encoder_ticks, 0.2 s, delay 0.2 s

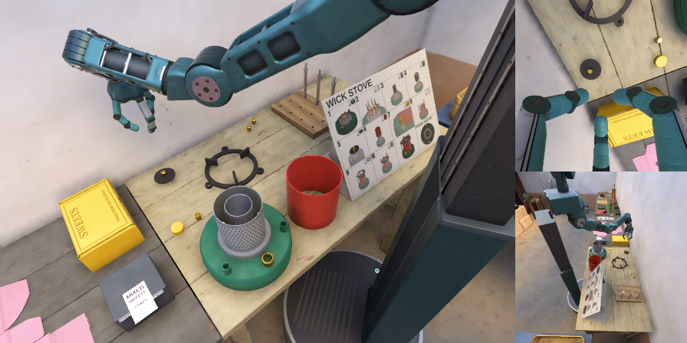R joints -9 54 54 -42 -105 -99, 637 13 243, 0 0 -100, -10 100 0, 36, tips 0 -27 153, 23 13 152, -23 13 152. Torso joints 767. Base. Camera 85 491 707, 31 -62 -72, -93 -36 -9
1950,2660,2659,1572,852,918,36,0,-27,153,23,13,152,-23,13,152,767,0,0,2048

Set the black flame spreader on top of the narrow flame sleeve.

1949,2661,2665,1571,846,913,36,0,-27,152,23,13,152,-23,14,152,727,0,0,2048
